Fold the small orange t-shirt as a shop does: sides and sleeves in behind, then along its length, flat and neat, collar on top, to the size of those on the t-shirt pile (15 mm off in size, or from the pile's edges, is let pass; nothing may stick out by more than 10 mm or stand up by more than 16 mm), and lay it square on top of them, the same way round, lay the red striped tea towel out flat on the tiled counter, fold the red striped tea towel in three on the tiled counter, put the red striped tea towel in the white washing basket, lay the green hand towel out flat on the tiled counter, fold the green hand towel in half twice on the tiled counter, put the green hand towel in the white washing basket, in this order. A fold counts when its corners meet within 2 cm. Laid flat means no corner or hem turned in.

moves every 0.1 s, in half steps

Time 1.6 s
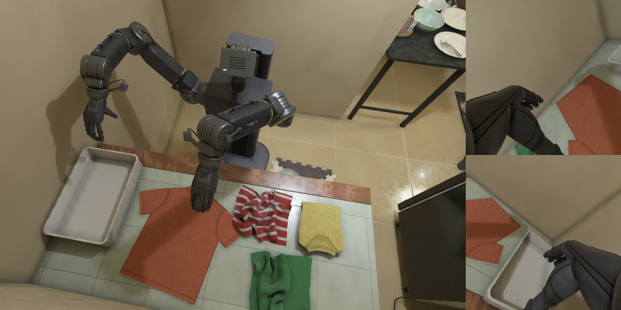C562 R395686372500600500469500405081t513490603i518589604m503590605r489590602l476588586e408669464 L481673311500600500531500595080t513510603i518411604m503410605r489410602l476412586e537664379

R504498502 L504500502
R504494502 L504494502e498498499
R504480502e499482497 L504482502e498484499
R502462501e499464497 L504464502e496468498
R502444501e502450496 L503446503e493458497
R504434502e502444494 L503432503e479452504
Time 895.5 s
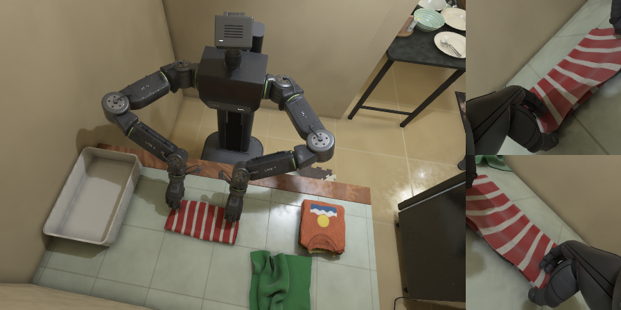C562 R450757330499600495482495402036t513515604i517563605m503564605r490564602l477566592e396691398 L501757319499600495525505597036t513485604i517436605m503436605r489435602l477434592e579692361

R501512503 L500512500
R501510503 L501512503
R501510503 L501512503
R500508500 L501508503
hold
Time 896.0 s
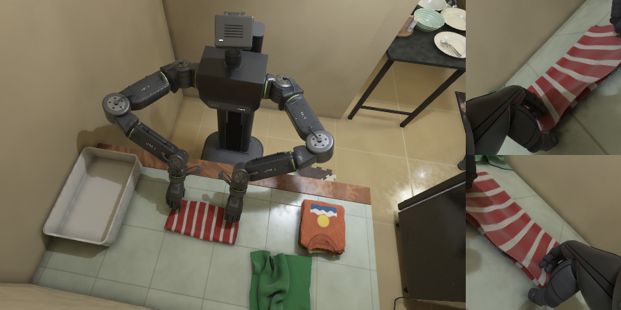C562 R450759330499600495482495402036t513515604i517563605m503564605r490564602l477566592e396692398 L501758319499600495525505597036t513485604i517436605m503436605r489435602l477434592e579693361

R501498503 L499498502
Rm500500501
hold
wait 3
R500502500 L502500501
L502502501
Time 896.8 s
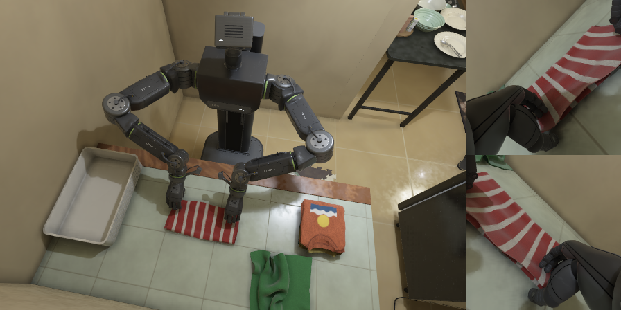C562 R450758330499600495482495402036t513515604i517563605m503563605r490564602l477566592e396692398 L501758319499600495525505597036t513485604i517436605m503436605r489435602l477434592e579693361

L501506503
R501504503m500501500 L499506502m500500501
L499508502
R500504500 L500506500
R500504500
R500506500
hold
Rm500501501
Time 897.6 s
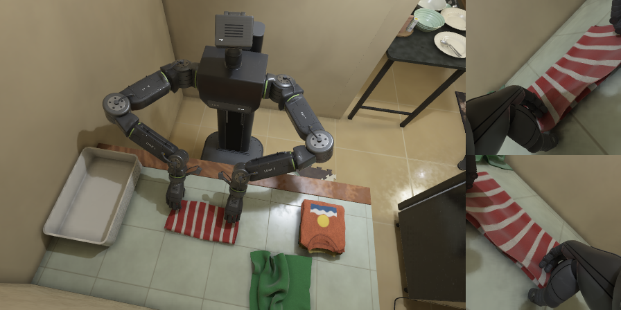C562 R450759330499600495482495402036t513515604i517563605m503564605r490564602l477566592e396693398 L501758319499600495525505597036t513485604i517436605m503437605r489435602l477434592e579693361

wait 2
R500506500t500504500i500496500m500496500r500495500l500497500 Lt500495500i500505500m500505500r500505500l500505500
R499504497 L501504498
R500504496t500505500i500496500m500496500r500495500l500497500 L500504496i500505500m500505500r500505500l500505500
R499504493i500496500m500496500r500495500l500496500 L499504493t500495500i500505500m500505500r500506500l500505500
R499504493t500504500i500496500m500496500r500495500 L499504493i500505500m500505500r500506500l500505500
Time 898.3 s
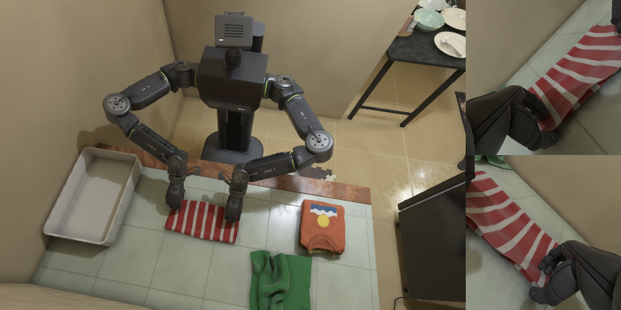C562 R450759330499600495482495402029t513517604i517559605m503559605r490558602l477562592e396693397 L501758318499600495525505597027t513482605i517442605m503442605r489442602l477441592e579693361

R499504493t500505500i500496500m500496501r500495500l500496500 L499504493t500495500i500505500m500505500r500506500l500505500
R499504493i500496500m500496501r500495500l500495500 L499506493t500495500i500505500m500505500r500506500l500505500
R499504493t500505500i500496501m500496501r500495500 L499504493t500494500i500505500m500505500r500506500l500506500
R499506493t500505500i500496500m500496500r500495500l500495500 L499504493t500493500i500505500m500505500r500506500l500506500
R499506493t500506500i500495500m500496500r500495500l500494500 L499506491t500492499i500506500m500505500r500506500l501506500
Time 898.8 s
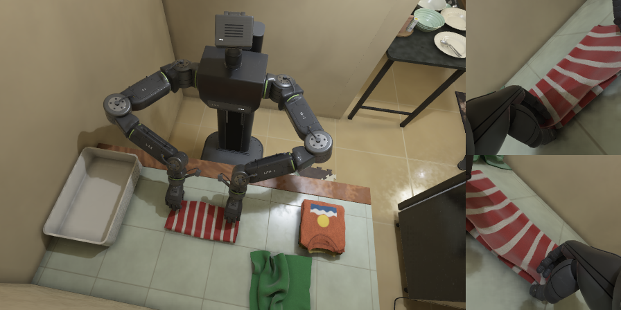C562 R450758328499600495482495402019t513520605i517552605m503552605r490549602l477554592e396693397 L501758317499600495525505597014t513477605i517450606m503451605r489453603l476450592e578693360

R498504495t500507500i500494500m500496501r500495500l500494500 Lt500492499i500506500m500505500r500506500l501506500
Rt500509499m500496500r500495500l500494500 L502504496t500493499i500506499m500505500r500506500l500506500
Rt500511499i500494500m500495500r500495500l500494500 Li500507499m500505500r500506499l500506500
Rt500510499i500493499m500495500r500495500l500494500 L503506499t500494500m500505500l500505500
Rt499503499i500493499m500495500r500495500l500494499 L502506501t500493500i500505499m500505500
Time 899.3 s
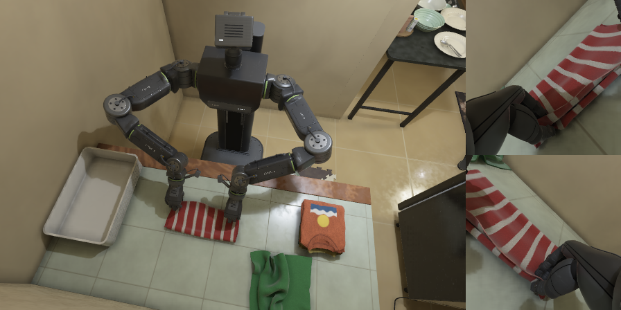C562 R450758327499600495482495402008t513525606i518546606m503547605r490543603l477546592e397693397 L501758316498600495525505597004t513474605i518457606m503456605r489461602l476459592e578694360

Ri500493498m500495500l500494499 Lt501491497i500505498m500502499r500501500
Rt499506499i500497499m500499500l500497500 Lt502475490i499513494m501506497
R500504500t501521494i499493497m500498498 Lt504464482i497520490m501510495
Rt503534486i499487494m500495497 Lt505461479i498522489m501511495
Rt504539478i498482490m501492495
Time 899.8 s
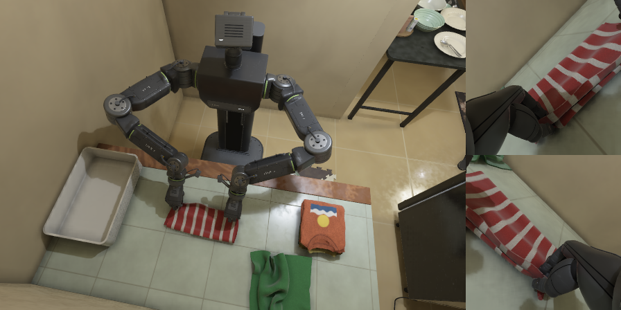C562 R450758327499600495482495402001t514530605i516542605m503544604r490540603l477541592e397693397 L501758316499600495525505597000t513471605i517459605m503460604r489462602l477460592e577694360

Ri499481490m501492496l500499500 Lt505462478
R497504501r500498499 Lt505461478m502509495
Rm500492496 Li497521488
Ri498480490m500491496
Rt504536480
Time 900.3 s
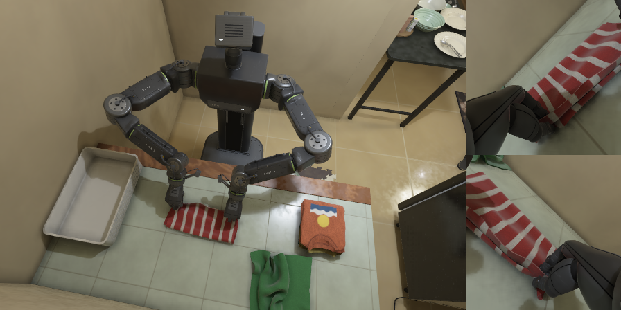C562 R450758327499600495482495402000t514531604i518542605m503544604r489539603l477540592e397693397 L501758316499600495525505597000t513471605i518458605m504460604r489462602l477460592e577694360

Rt504536479
Rt504537479i498479489
Rm501491495 L502504501
R498500499 L502500501
R498494499 L503494499498498499500
R498488499497500501500 L501488498
R498482499495500502500 L501482498496500500500
R499476502 L499478502495500502500
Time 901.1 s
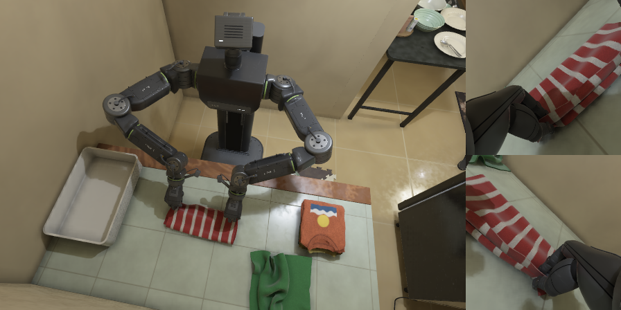C562 R450757327499600494482493402000t514531605i517542606m502543604r489539602l477540592e396692397 L501757315499600494525507597000t513471605i518458605m504460605r489462602l477460592e578693361

R501476503495502502500 L501476503495500502500
R502478501495502502500 L502478501495500502500
R500482500 L500480500
R500486500496500500500 L500486500
hold
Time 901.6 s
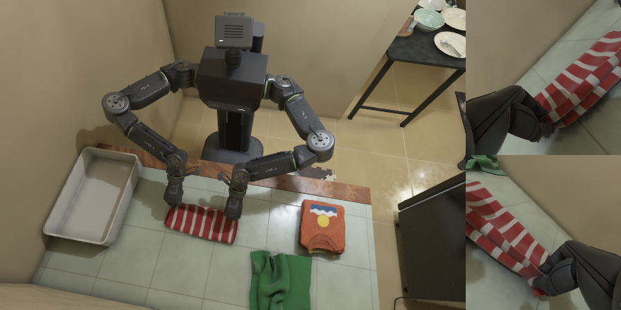C562 R450753326498600490482490402000t514531605i517542606m502543604r489538602l477540592e396691398 L501753315498600491525509596000t513470605i518458605m504460605r489462602l477460592e579692361

hold
R501498503500500500500
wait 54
R501490498497500501500 L500490500496500500500
R500482496496500500500 L500480496493498501500
R499472493493500501500 L499470493492498503500
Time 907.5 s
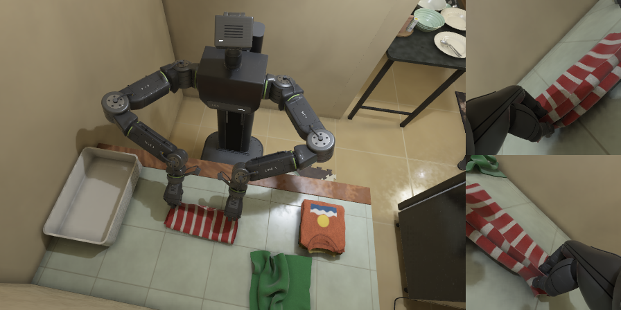C562 R450751326498599489482489402000t514531605i517542606m502543604r489538602l477540592e396690398 L501751314498599489524511596000t513470605i518458605m504460605r489462602l477460592e579691361

R499468491491500501500 L499466491490498502500
R498464488490500502500 L498464488490500502500
R499462487490502502500e504484500 L497462486490500502500e497484501
R497462486490502502500e504482500 L496462483490500502500e499484502
R498462484488502502500 L496462483488500503500e499486502
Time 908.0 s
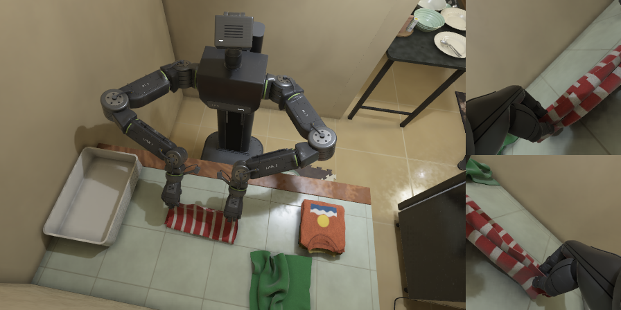C562 R449744323496598483481483403000t514531605i517542606m502543604r490538602l477540592e396688398 L500744311496598483524518596000t513470605i518458605m504460605r489462602l477460592e579688362

R496464483488500502500 L496464483488502503500e497490501
R496466483488500502500 L495466481490502502500
R496470485490502502500 L497470481490502502500
R497474486492502503500 L496474483
L498484490495500502500
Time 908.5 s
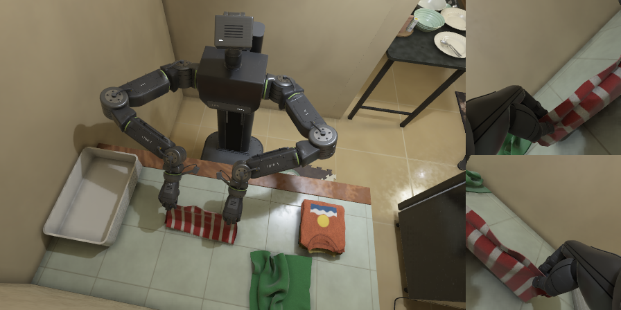C562 R448737319495597476481475405000t514531605i517542606m502543604r490538602l477540592e396685399 L499737307494597476524525594000t513470605i518458605m504460605r489462602l477460592e579686362

R499490497497500501500
hold
R499498502 L501498503498500499500
L501498503
hold
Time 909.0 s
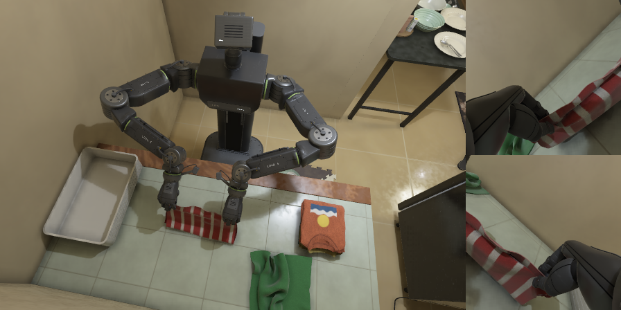C562 R448736318495597475481474405000t514531605i517542606m502543604r490538602l477540592e396685399 L499736306494596474524527593000t513470605i518458605m504460605r489462602l477460592e579686362

hold
hold
hold
hold
hold
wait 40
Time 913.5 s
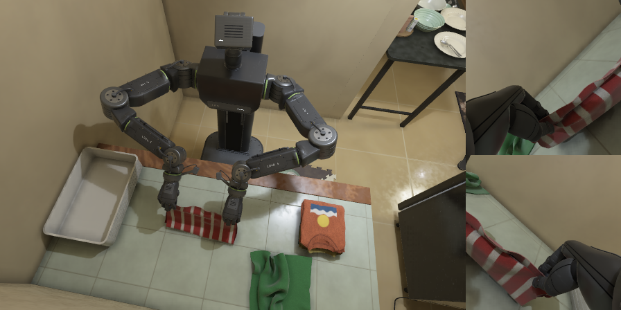C562 R448737318495597475481474405000t514531605i517543606m502543604r490538602l477540592e396685399 L499737306494596474524527593000t513470605i518458605m504460605r489462602l477460592e579686362

hold
hold
hold
hold
hold
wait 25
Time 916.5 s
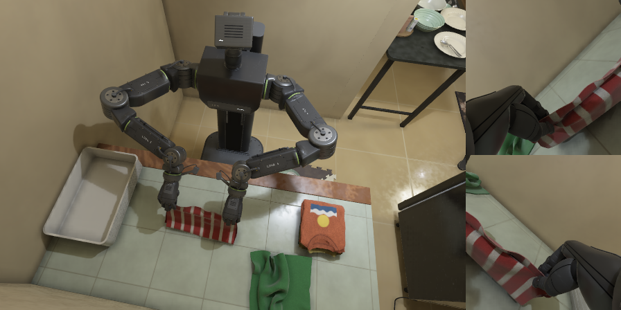C562 R448737318495597475481474405000t514531605i517543606m502543604r490538602l477540592e396685399 L499737306494596474524527593000t513470605i518458605m504460605r489462602l477460592e579686362

R499490493498500499500 L498490495
R496480485 L497480488497500501500
R493472475496502500500 L495470481497502501500
R494468473 L496466479496502500500
R494464473495502502500 L495464476496502500500
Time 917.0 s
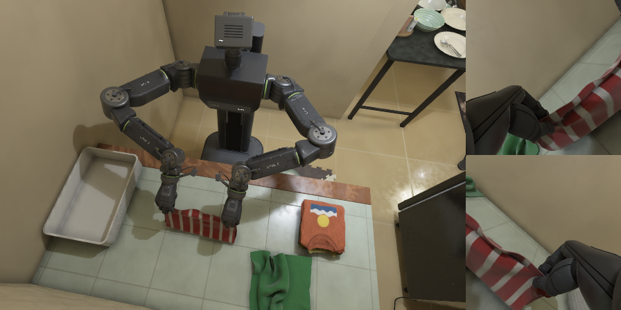C562 R447732314494596473480473406000t514531605i518543606m502543604r490538602l477540592e397684398 L498732302493596473525528593000t513470605i518458605m504460605r489462602l477460592e578685362

R497462477493502501500 L497462472495502502500
R500460480e514482493 L497460471495502502500
R504458486493504501500 L500458470495504502500
R508456491495510502500 L501456468495510502500e495484502
R515454496496516500500 L503456467495514502500
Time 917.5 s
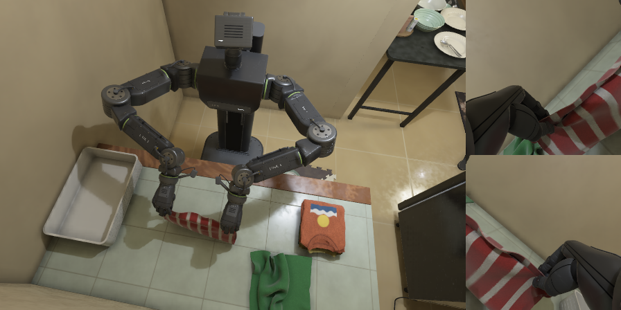C562 R447724310492595470477469408000t514531605i518543606m502543604r490538602l477540592e400681397 L497724295491595470528531591000t513470605i518458605m504460605r489462602l477460592e577683362

R521452496496518500500 L507454464495518502500
R526450496496520500500e544464480 L512454462497520503500
R530452496497522503500e554450482 L515454461497520501500
R532454496497522501500e560444482 L517454461496520500500
R532456496497522501500e565444484 L518456464495520502500
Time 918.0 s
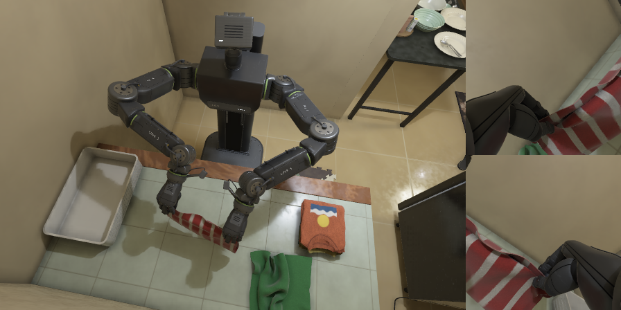C562 R452715308488594469465467413000t514531605i518543606m502543604r490538602l477540592e409672393 L499715288487595470539533586000t513470605i518458605m504460605r489462602l477460592e578680363

R532460496497522501500e566446487 L517460466497520503500
R535464500499522502500e570450489 L519464467497522501500
R537466501499522502500e572454489 L518466468497522501500
R538468503500520500500e573458492 L519468471497522501500
R538470503500520500500e574460495 L518470473500520500500
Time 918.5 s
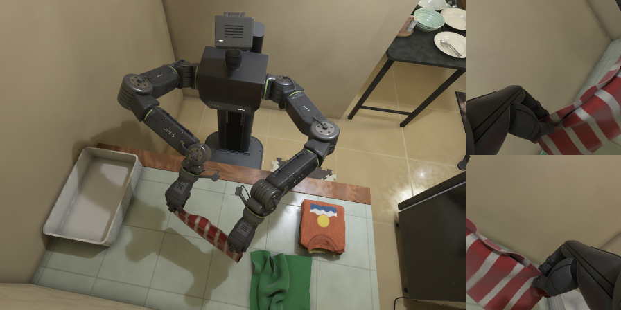C562 R460707308482594471450466420000t514531605i518543606m502543604r490538602l477540592e423661391 L503707280481594472553534577000t514470605i518458605m504460605r489462602l477460592e578681363

R539474506500520500500e575464497 L519474476500520500500
R539476506500518500500e576468500 L518476477500520500500
R538480508499518502500e574472501 L519478480498518499500
R538482508499516502500e571478502 L519480482498516499500
R534484508500516500500e565484502 L518482484498514499500
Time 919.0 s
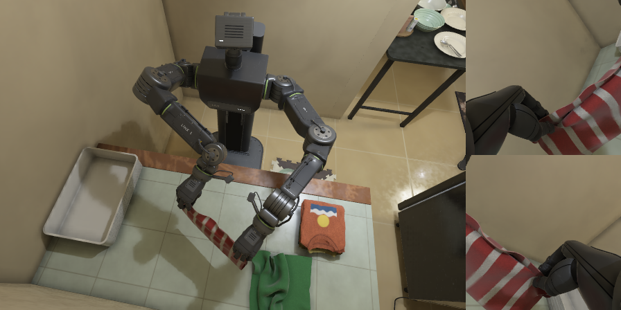C562 R468703308478594473441466427000t514531605i518543606m502543604r490538602l477540592e438654392 L507703275478594474562534570000t514470605i518458605m504460605r489462602l477460592e575683361

R530486506500512500500e556490500 L514486487499514502500
R519490506500508500500
L503494499
hold
R498498504
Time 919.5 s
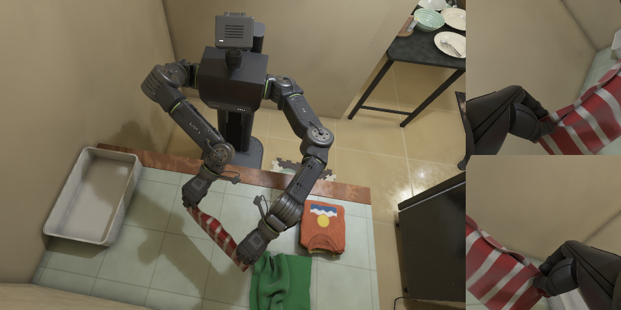C562 R472702309477594475437466430000t514531605i518543606m502543604r490538602l477540592e445652392 L509701273475594476566535566000t514470605i518458605m504460605r489462602l477460592e573685360

L498498504
hold
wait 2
L496498505
hold
hold
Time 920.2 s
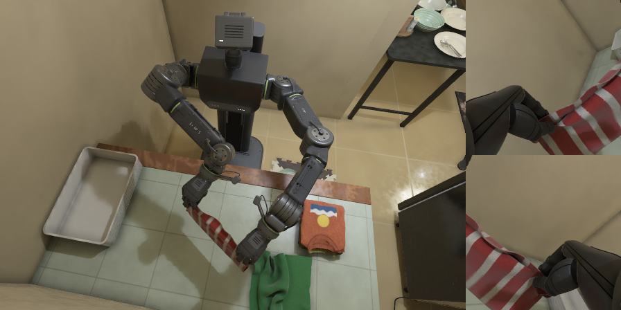C562 R472702309477594475437466430000t514531605i518543606m502543604r490538602l477540592e445652392 L509701273475594476566535566000t514470605i518458605m504460605r489462602l477460592e573685360

hold
hold
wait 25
B501500495
B503500485
B505500474
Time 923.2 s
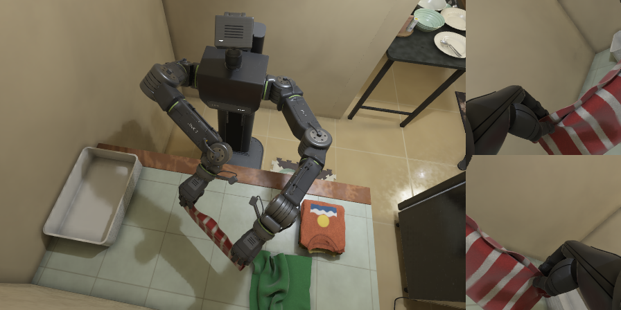C562 R468701310476594475435466432000t514531605i518543606m502543604r490538602l477540592e444652393 L503701272474594476568535564000t514470605i518458605m504460605r489462602l477460592e571685359

R495500502 B507499464
B508498454
B510498444
B512499436
B513499431
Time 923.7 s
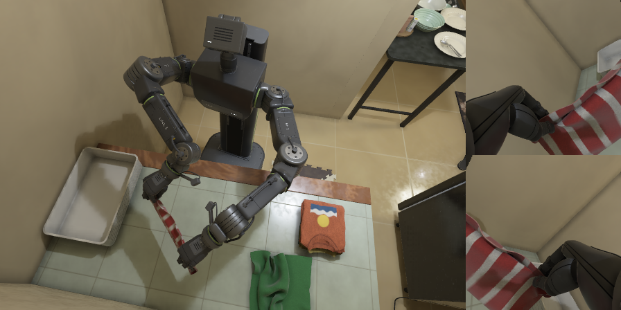C562 R436701315472594481423466447000t514532605i518543606m502543604r490538602l477540592e431652401 L463701271470594482580535549000t514470605i518458605m504460605r489462602l477460592e549685343

B513498427
B514498423
B515498421
R498498506 B514497422
B514497425
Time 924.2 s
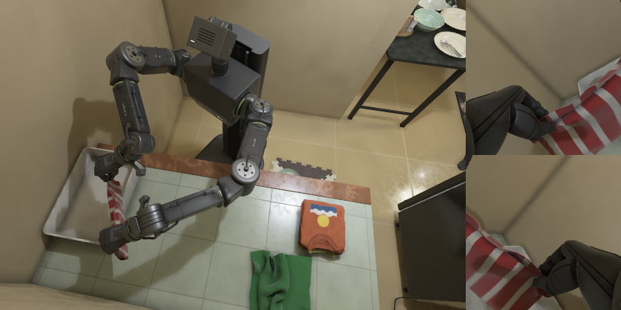C562 R394702334467594490411466471000t514532605i518543606m502543604r490538602l477540592e414652417 L407702284467594491591535524000t515470605i518458605m504460605r489462602l477460592e511685328

B513498429
B512499434
B511499440
B510499448
B508499458
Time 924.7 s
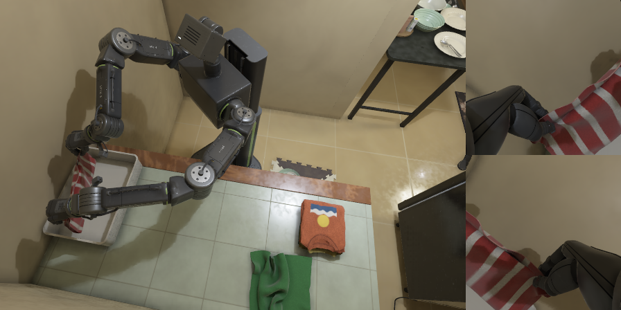C562 R368701355466594497406466491000t514532605i518543606m502543604r490538602l477540592e404652434 L371701303465594498594535504000t515470605i518458605m504460605r489462602l477460592e477685325

B506499468
B504499479
B501500491
hold
hold
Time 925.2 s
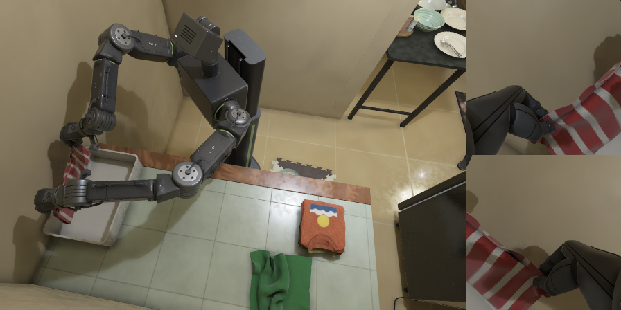C562 R360701363466594499406466497000t514532605i518543606m502543604r490538602l477540592e402652440 L360701311465594501594535498000t515470605i518458605m504460605r489462602l477460592e468685325

hold
hold
hold
hold
hold
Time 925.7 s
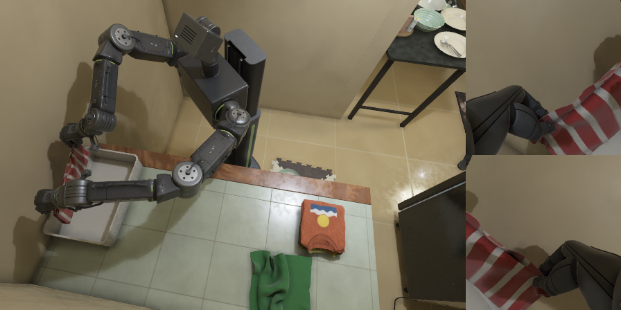C562 R361702363466594499406466497000t514532605i518543606m502543604r490538602l477540592e402652439 L360701311465594501594535498000t515470605i518458605m504460605r489462602l477460592e468685325

hold
hold
hold
hold
hold
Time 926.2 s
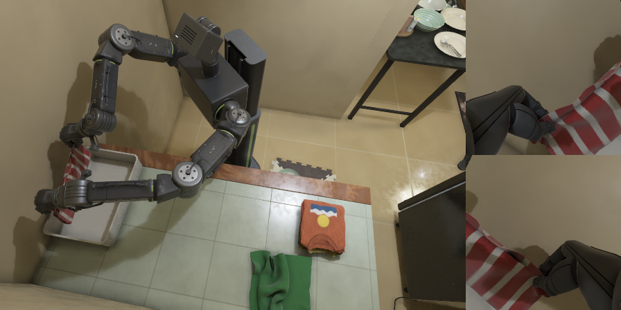C562 R361702363466594499406466497000t514532605i518543606m502543604r490538602l477540592e402652439 L360701311465594501594535498000t515470605i518458605m504460605r489462602l477460592e468685325

hold
hold
hold
hold
hold
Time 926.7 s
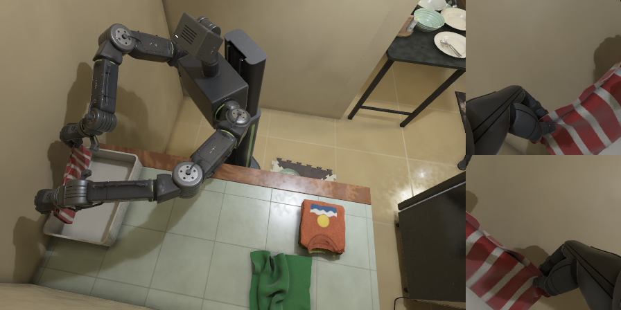C562 R361701363466594499406466497000t514532605i518543606m502543604r490538602l477540592e402652439 L360701311465594501594535498000t515470605i518458605m504460605r489462602l477460592e468685325

hold
hold
hold
hold
hold
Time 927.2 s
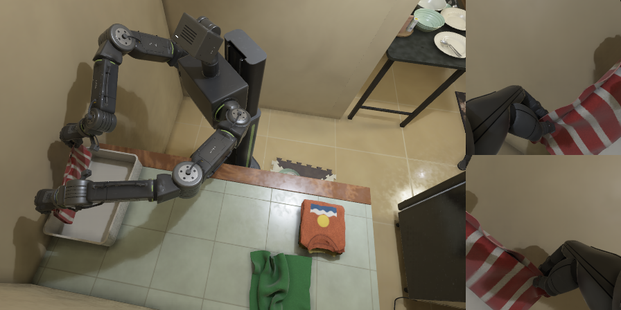C562 R361701363466594499406466497000t514532605i518543606m502543604r490538602l477540592e402652439 L360701311465594501594535498000t515470605i518458605m504460605r489462602l477460592e468685325

hold
hold
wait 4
R501500503 L500500504
R497506501 L497506503
R496514500500502500500e503506488 L493514501500502500500
